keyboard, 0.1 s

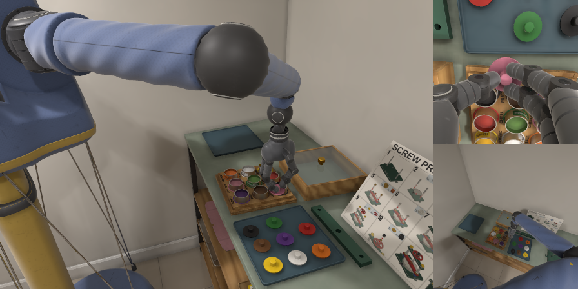R 169 635 870, 0 100 0, -97 0 -23, 5, tips 0 -19 176, 15 10 177, -15 8 177. Camera 749, -3 47 88, 100 6 0

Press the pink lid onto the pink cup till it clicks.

> a18 r3 w16 x5
